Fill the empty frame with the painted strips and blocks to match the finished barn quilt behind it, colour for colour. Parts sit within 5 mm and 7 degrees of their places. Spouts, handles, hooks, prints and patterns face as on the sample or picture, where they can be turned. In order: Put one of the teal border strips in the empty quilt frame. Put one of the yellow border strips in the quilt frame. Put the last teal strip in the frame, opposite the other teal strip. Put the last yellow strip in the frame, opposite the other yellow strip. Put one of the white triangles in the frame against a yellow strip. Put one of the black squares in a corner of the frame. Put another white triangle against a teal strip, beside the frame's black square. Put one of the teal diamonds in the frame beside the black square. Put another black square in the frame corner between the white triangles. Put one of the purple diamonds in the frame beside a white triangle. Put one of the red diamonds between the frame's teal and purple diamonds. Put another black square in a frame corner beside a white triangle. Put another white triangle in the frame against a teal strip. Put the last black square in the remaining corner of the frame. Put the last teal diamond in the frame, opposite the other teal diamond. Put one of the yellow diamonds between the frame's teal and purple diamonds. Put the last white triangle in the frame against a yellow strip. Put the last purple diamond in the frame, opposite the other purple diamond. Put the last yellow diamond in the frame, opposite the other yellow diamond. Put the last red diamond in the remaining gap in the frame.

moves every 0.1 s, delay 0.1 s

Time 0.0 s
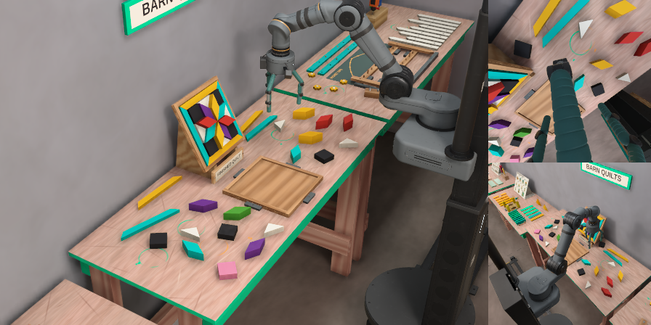C534 R531789785500600500552500585128e585698770

hold
R500503500
R500510500e500509500
R500518500e500518500
R500523500e500522500
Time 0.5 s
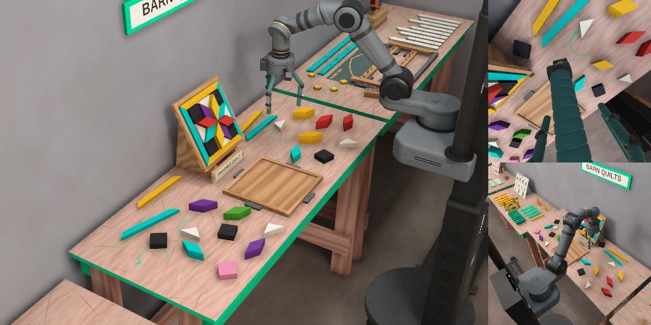C534 R531792785500600500552500585128e585699770

R500523500e500521500
R500520500e500520500
R500513500e501517500
hold
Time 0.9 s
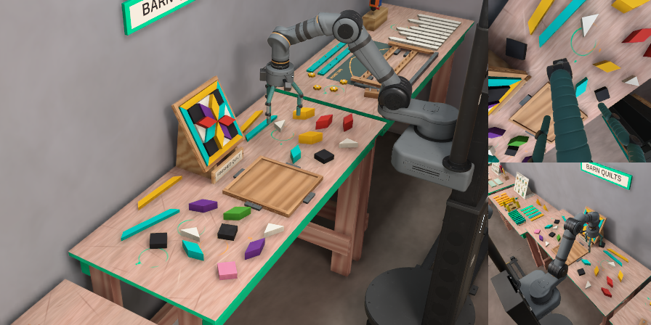C534 R531801785500600500552500585128e585709770

hold
R500499500
hold
hold
R499503505500498500500
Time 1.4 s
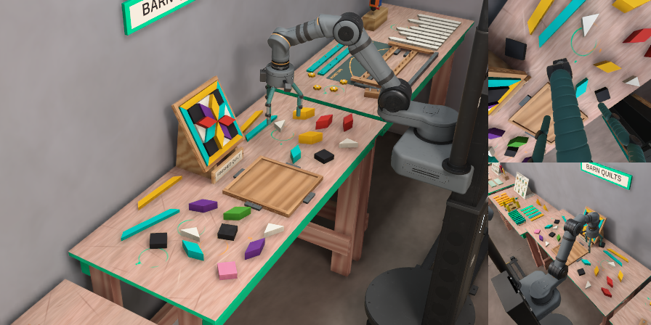C534 R531802785500600500552500585128e585711770

R497506511500496500500
R493511522501493501500
R490517531501490501500
R488521539501488501500
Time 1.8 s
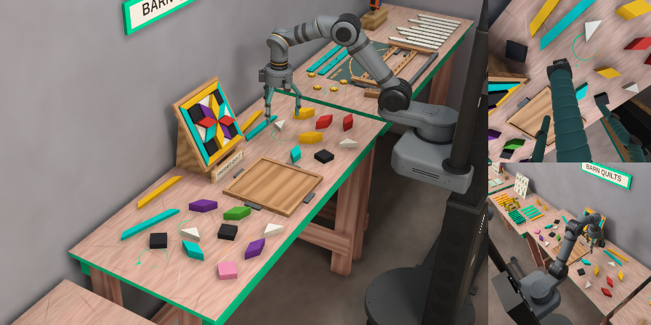C534 R530804790500600501547499588128e583713773

R486523544501486501460
R485524546501485502460
R485525546502485502460
R486525544502486502460
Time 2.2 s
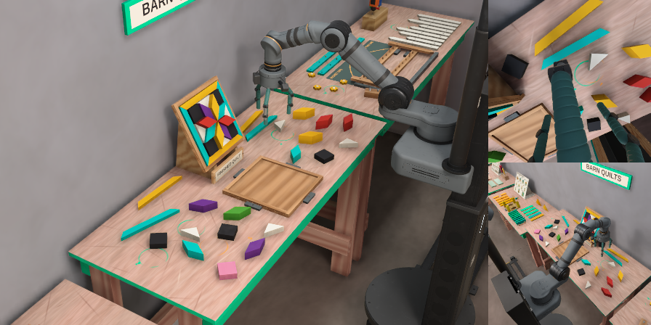C534 R524814808499600501528499596121e577724785

R487524540501487502460
R490523532501490502460
R492520524501493502460
R495515513501496502464
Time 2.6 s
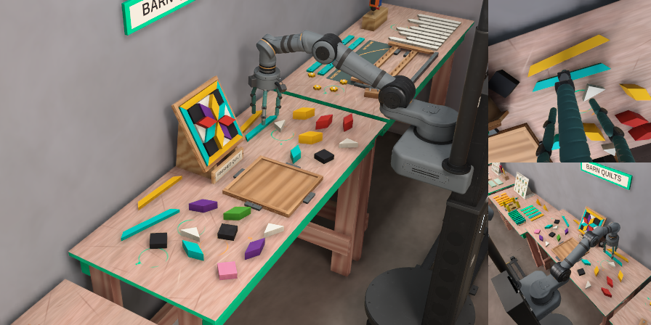C534 R519824825497600502509498600086e572741796

R497510506501498501500
R498505502
hold
hold
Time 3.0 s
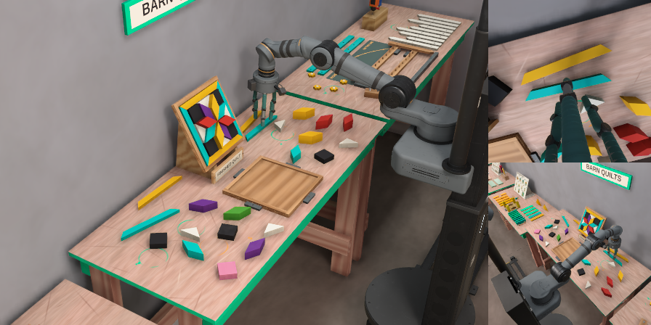C534 R518829829496600503505498600050e572747798

hold
R499504499
R498509499
R498513499500499500500
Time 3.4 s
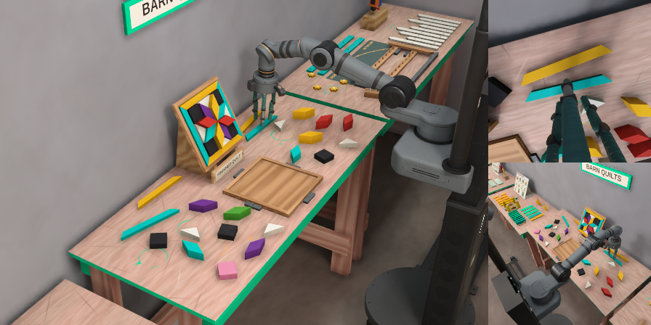C534 R517830828496600503505497600050e571747798

R498514499
R499511499
R500507500500500500480
R500504500
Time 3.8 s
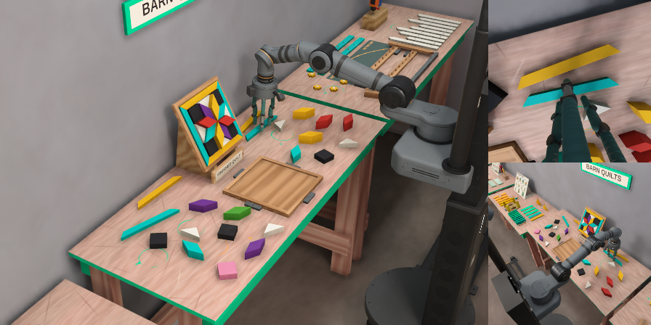C534 R517836828496600503504497600050e571750798

R500502500
R500501500
hold
hold
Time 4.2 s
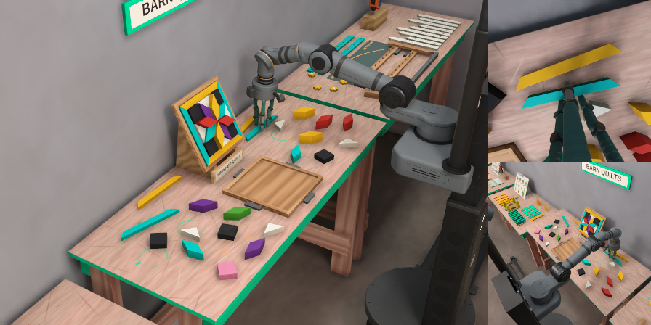C534 R517836828496600503505497600036e570751798

hold
R500500500500500500494
hold
hold
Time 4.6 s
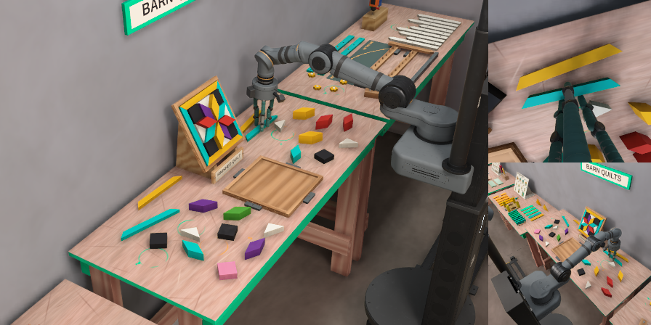C534 R517836828496600503505497600035e570751798

R500495500
R500488500
R500479500
R501473499500499500500
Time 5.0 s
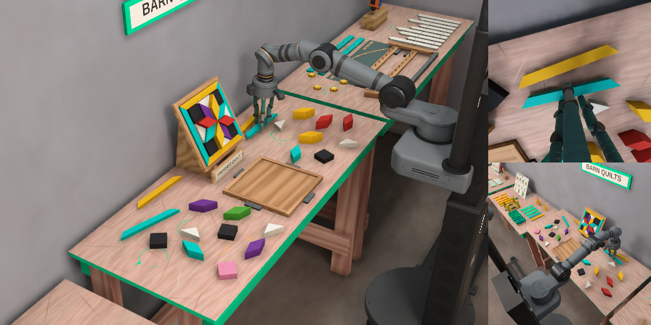C534 R517833828496600503505497600035e571749798

R502476493500496500500
R504482487500493500500
R506488480500489500500
R508493475500485499500
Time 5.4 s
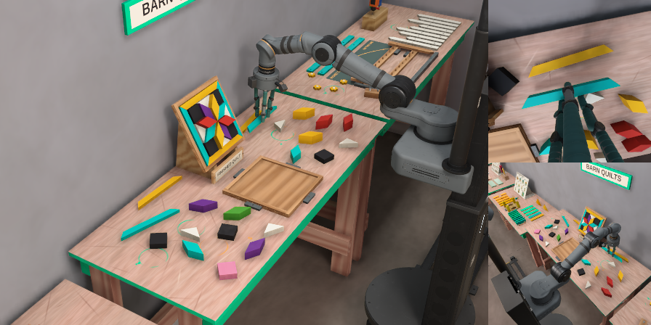C534 R518824824495600503497497600035e572741796

R510497471500482499500
R510499470500482499500
R510499470499482499500
R510500469499482499500
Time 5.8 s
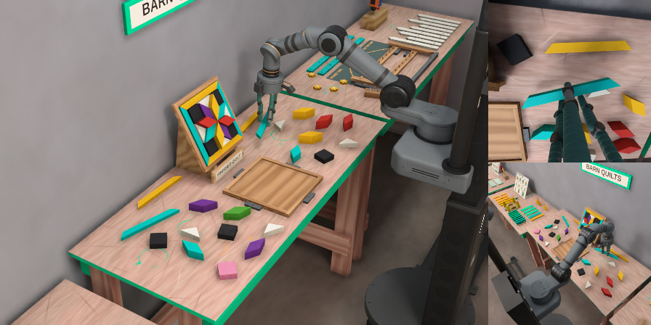C534 R522822812495600502471497596035e576729790

R510500469499482499500
R509500470500482499500
R509500470500482500500
R510500469500481500500
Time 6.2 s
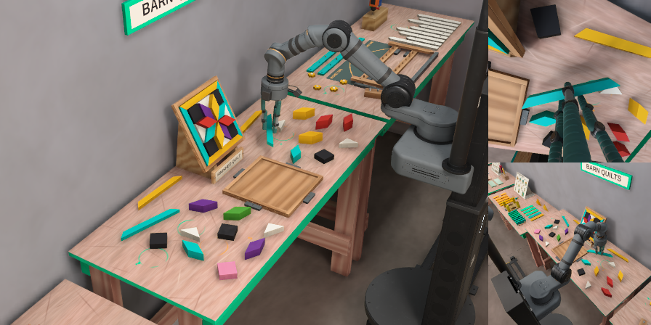C534 R526822799495600500446497584035e579723784

R510500470499481499500
R509500470499482499500
R509500470500482499500
R510500469500482499500
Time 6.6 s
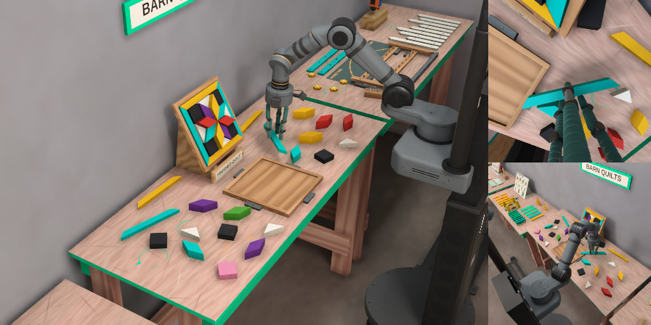C534 R530822786496600499425498566035e581718777

R510500469500482500500
R509500470500482500500
R509499470500482499500
R509500470499482499500
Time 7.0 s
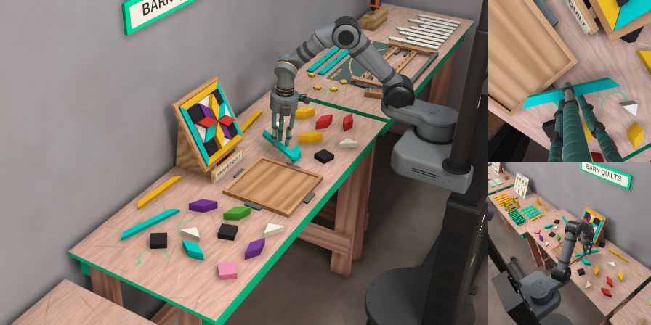C534 R534822773496600498410497543035e583714770

R510501470500482499500
R510501470500482500500
R508503472500483500500
R507506476499485500500
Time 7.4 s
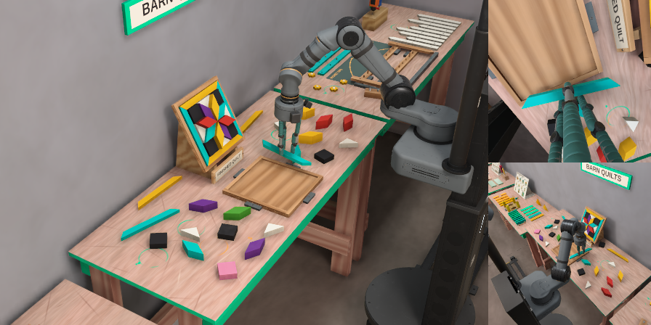C534 R538823760497600498401498517035e585712764

R506512483499489499500
R504516489500493499500
R502514494500497500500
R500510498
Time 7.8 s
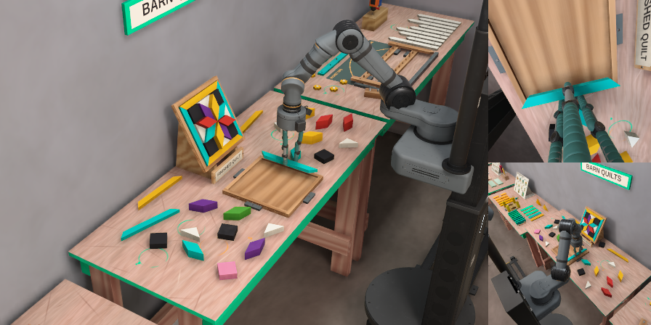C534 R540828753499600497400499502035e583713760

R500505500
hold
hold
R500500500
R500502501
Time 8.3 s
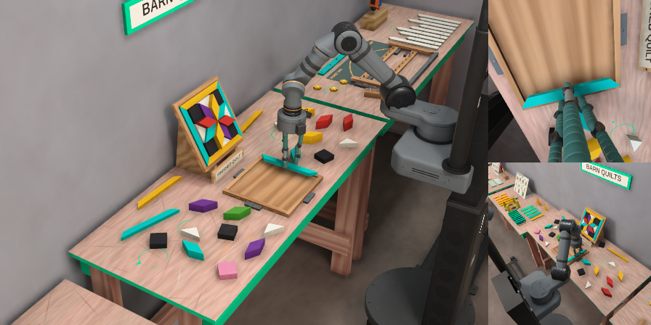C534 R540830753498600497400498502035e582714759

R500504502
R500505502
R501505501500499500500
R501505500
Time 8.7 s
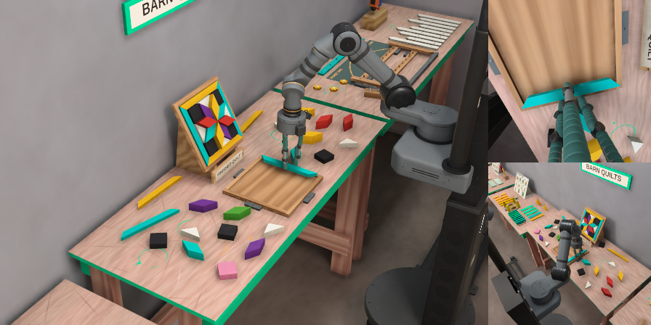C534 R540832753498600497400498502035e582715759

R500505500
R500505501
R501504502
hold
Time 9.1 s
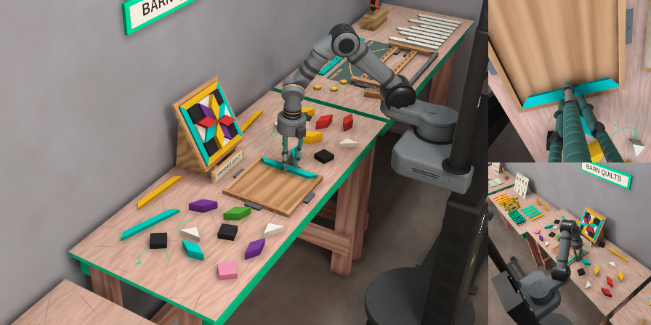C534 R540834753498600497400498501035e581716759

hold
R500501500
hold
R500501500500500500510
R500501500500500500508
hold
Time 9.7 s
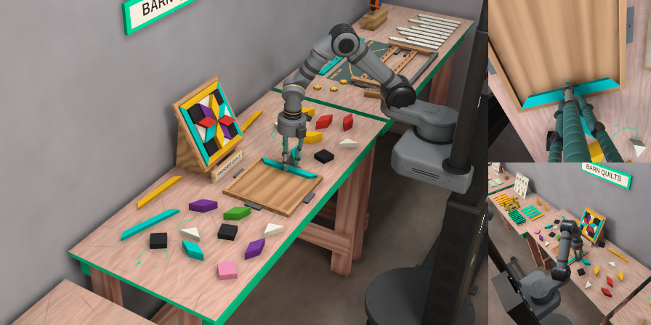C534 R540834754498600497400498502036e580716760

hold
hold
hold
R500494500
R500488500
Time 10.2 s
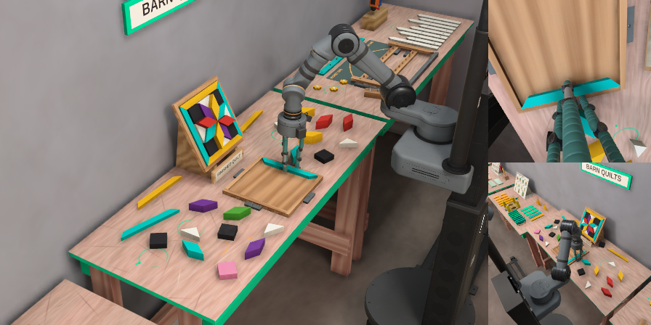C534 R540834754498600497400498501043e580716760

R499482502500501500500
R497479505500503500500
R494482513499507501500
R490488522498511501473
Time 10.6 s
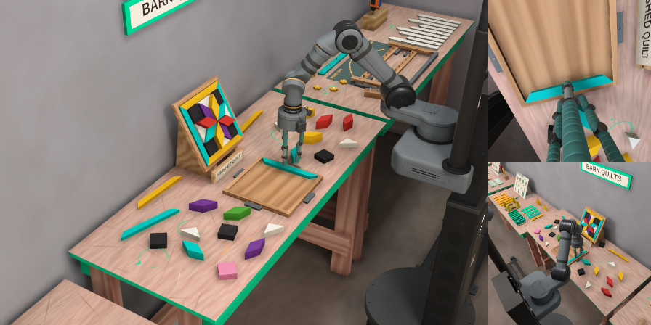C534 R540827755498600497400498503043e584713761

R485493530497514502500
R483497534497516503500
R482499536497518503500
R482500537497518503500
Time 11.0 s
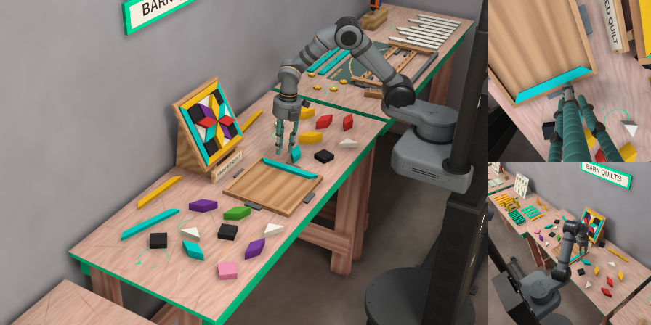C534 R534824766494600494403496523032e585713768

R482500537498518503500
R482500537498518504500
R482500536498518505500
R482500536498517504500
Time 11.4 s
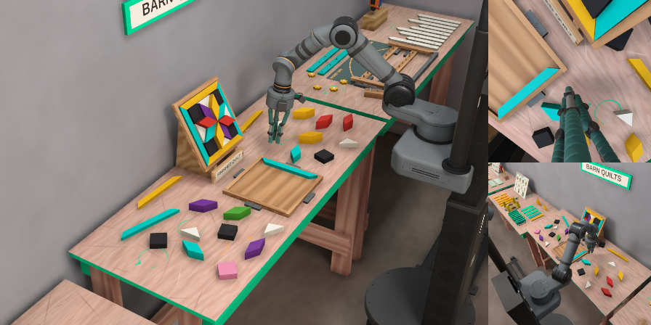C534 R526824782488599492413493549016e583717778

R482500537499517504500
R482500537499518505500
R482499537500518505500
R482499537500518504500
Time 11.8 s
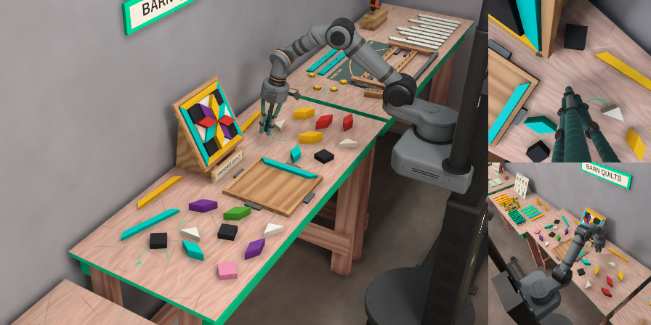C534 R519824798480598494429490570016e581722786

R482500536500518504500
R482500536500517505500
R482500537501517505500
R482499537501518505500
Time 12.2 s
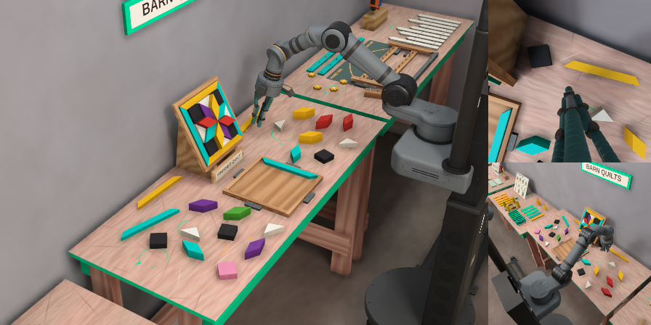C534 R511824814474597499451487586016e579727792

R482500537501518505500
R482501536501517505500
R484503534502516504500
R485506530502514504500
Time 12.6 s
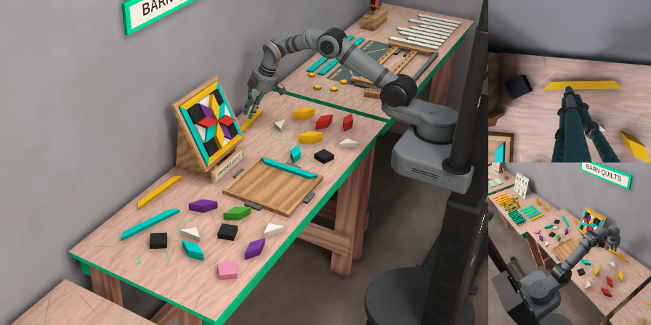C534 R504824830469595508476484596016e576736797

R488511522502511503500
R492514516501508502500
R495513508
R498510503501501501500
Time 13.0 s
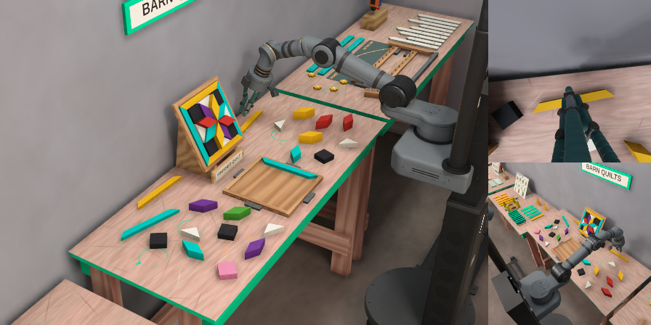C534 R499828840467593515494482598016e573747800

R499505500
hold
R500500500
hold
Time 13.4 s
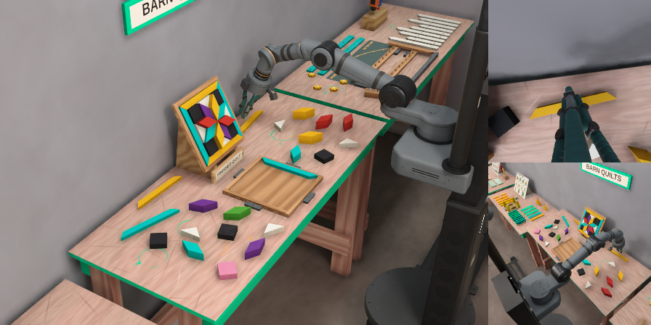C534 R498830841467593516495482598016e572748800

R500501500
R499502499
R499505499
R499508500
R499510500
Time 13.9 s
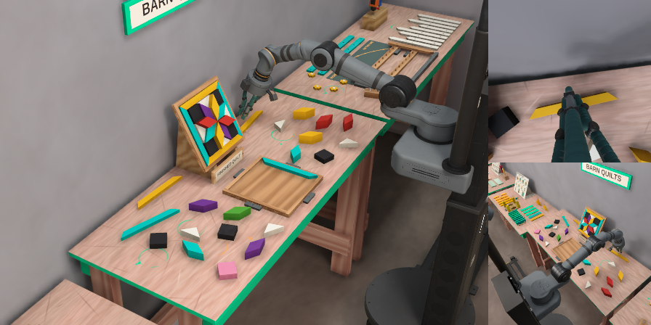C534 R498832841467593516495482598016e572749800

R500509499500500499500
R502507499
R504504498499500497500
R507502497498500496500
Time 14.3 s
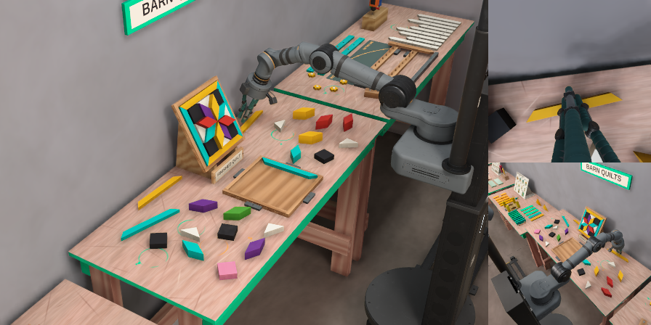C534 R498835840468593516495482598016e571751800

R509502496497500495500
R510501496497500494500
R509501496497500494500
R508501496498500494500
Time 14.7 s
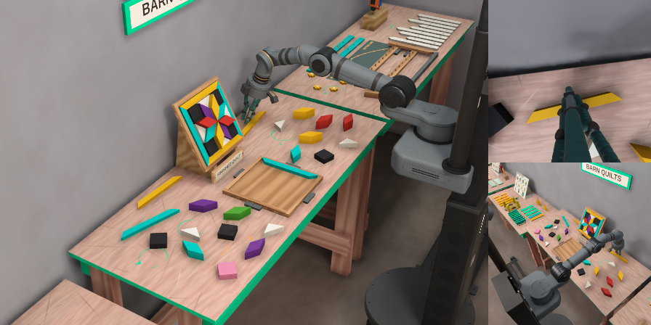C534 R502836839474596512493486599016e571755801

R507501496498500495500e497528500
R506501496498500497500
R506501498499500498500
R504499498
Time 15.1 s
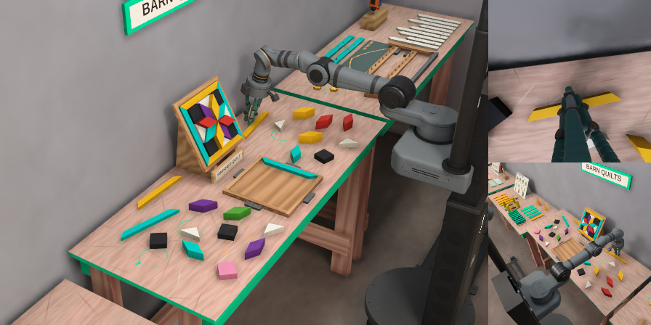C534 R505836837481598509493489599016e570764801

R501495499
R500492499500500500534e497509499
R503490499499500499500e498507498
R507490496499500497500e498493497
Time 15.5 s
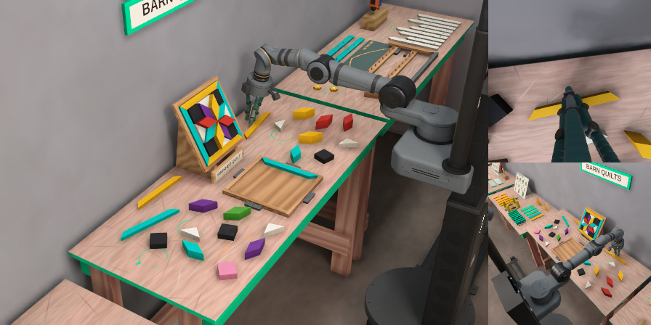C534 R505834837482598509493490599016e570763801

R512491495499500496500e500473498
R518497492498500495500e503466496
R516498493498500496500e503472496
R510498494e501483496
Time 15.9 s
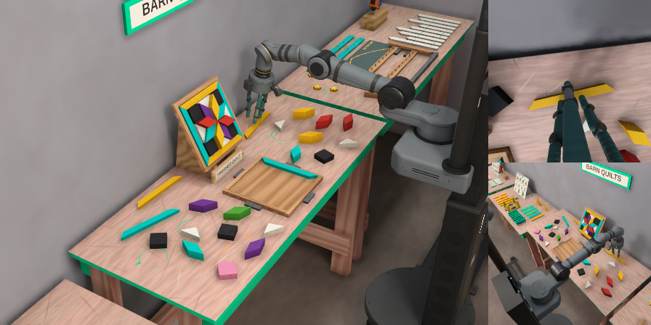C534 R510831835487599507492492599045e570755799

R505499497499500499500e501493498
hold
hold
hold
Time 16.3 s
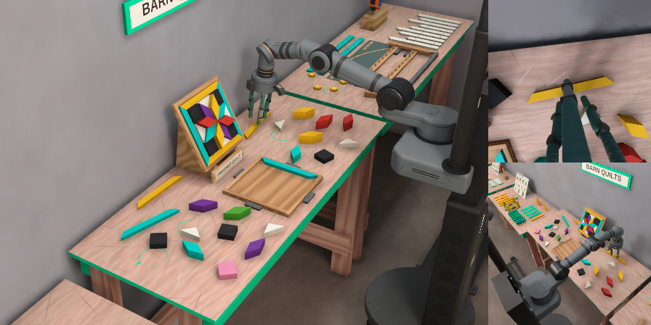C534 R513831833489599505492494599050e571750798

R500502501
R500505501
R501509501
R501512500
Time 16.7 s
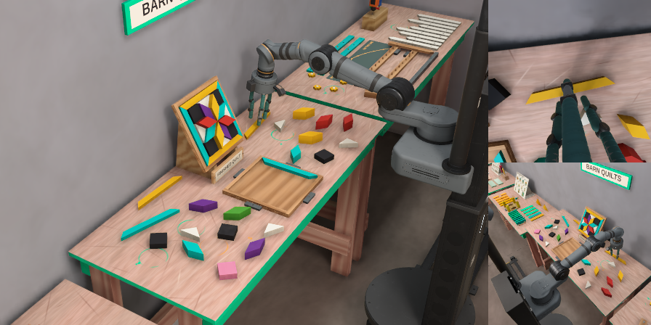C534 R513832834489599505492494599050e571751799

R501511500
R500508500500500500482
R499504500
R499502500
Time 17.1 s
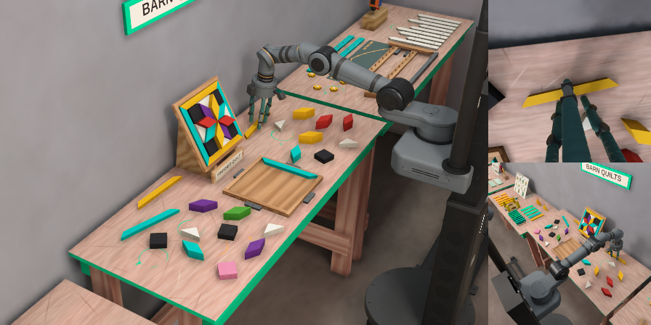C534 R513836834489599505492494599050e570753799

R500501500
hold
R500501500500500500493
hold
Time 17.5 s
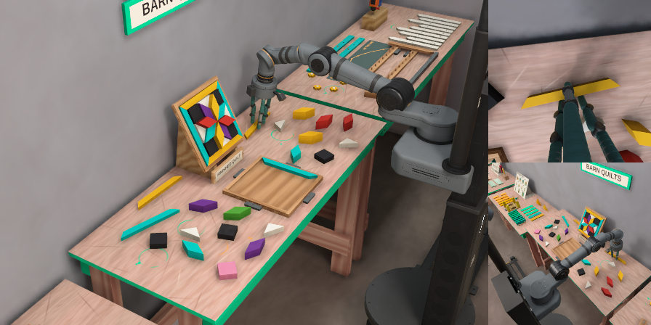C534 R513837834489599505492494599035e570753799

hold
R500501500
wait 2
R500495500
R500488500
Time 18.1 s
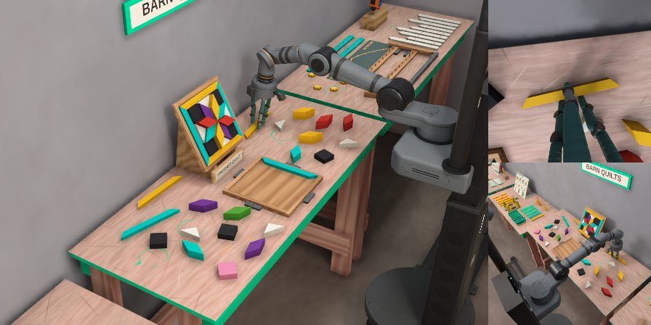C534 R513837834489599505492494599035e570753799

R500476500
R501469499
R503470492
R505478482500501499500
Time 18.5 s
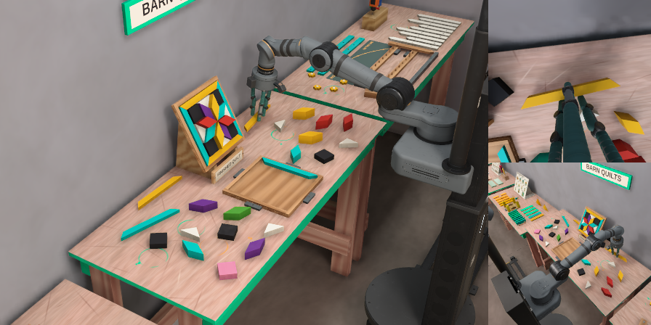C534 R513826833488599505492494599035e571748798

R509485468
R513491456500501498500
R516495449499501498500
R518499447499501498500
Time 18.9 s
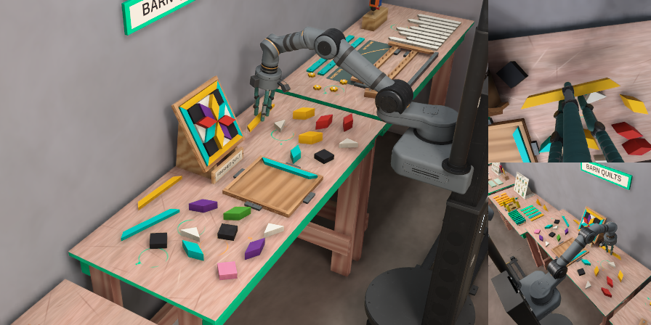C534 R517820818489599506493494600035e574732788

R518501448499502498500
R518501447
R517501447499501497500
R517500447499501497500
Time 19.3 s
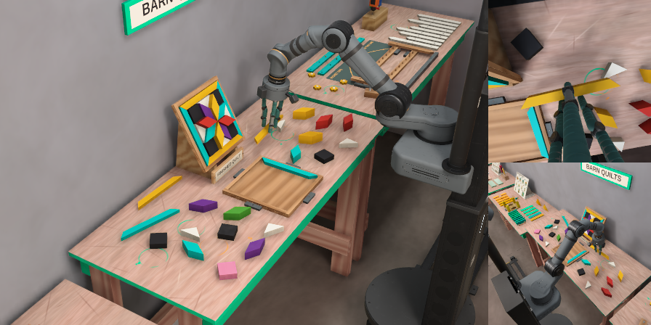C534 R525820796490599505495494600035e578719773

R517500447499502498500
R517500447
R517500447499501498500
R516500448499501498500
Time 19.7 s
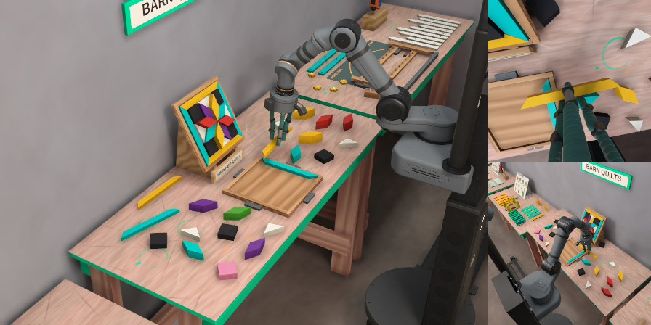C534 R532820773492600505497495600035e581711758

R516501448498501498500
R516501448498501498500
R516500447499502498500
R516500447
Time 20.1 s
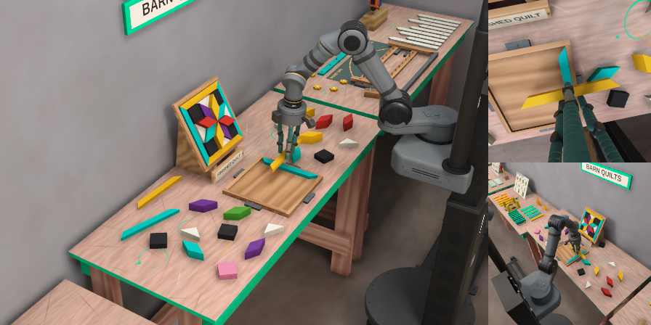C534 R539821750495600503499497600035e585707744

R516500447499501499500
R516501448499501499500
R515504452499501499500
R514508457499501499500
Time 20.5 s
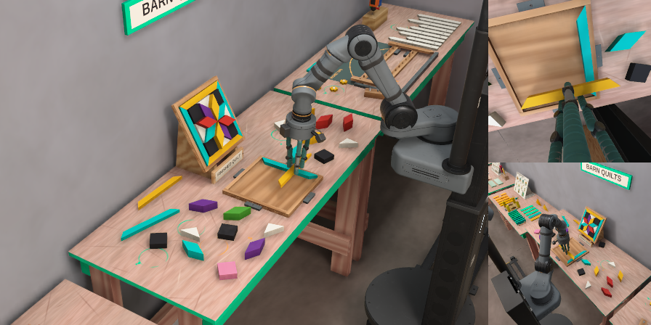C534 R546821728496600503501497600035e589705730

R510513469499501499500
R506516481
R502515492
R501511498
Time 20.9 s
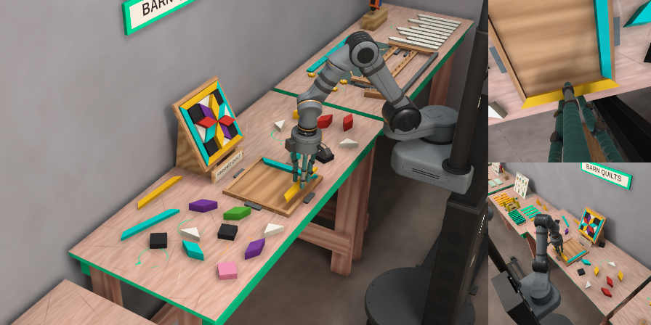C534 R549827716497600503502498600035e588707721

R500506500
hold
hold
hold
hold
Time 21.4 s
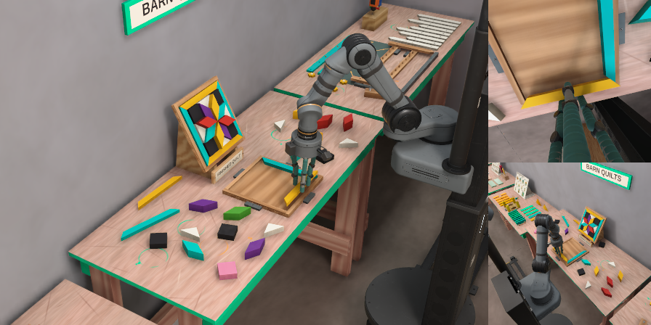C534 R549829716497600502502498600035e586708720

hold
R500502500
R500504500
R500505501
R500505501
R500505500
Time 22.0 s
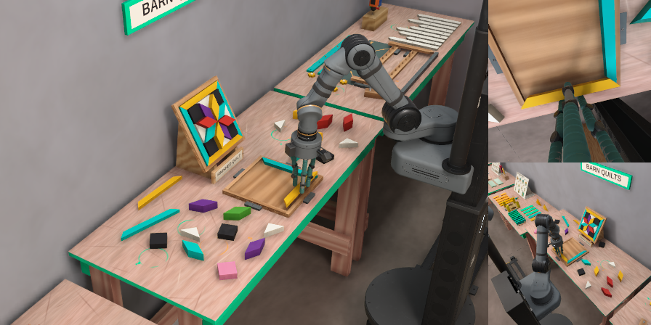C534 R549830716497600502502498600035e585709720

R500505500
R501505499
R501505499
R501505500
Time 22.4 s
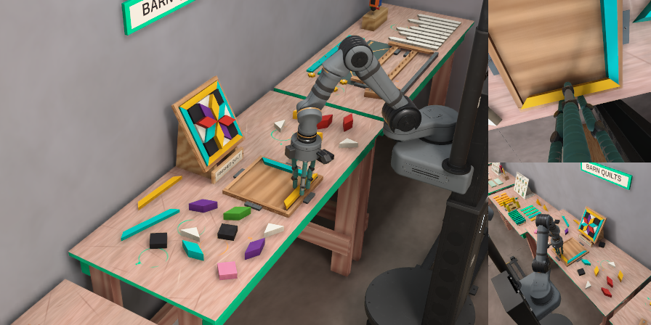C534 R549833716497600502502498600035e584710720

R501505500
hold
hold
R500500500500500499510
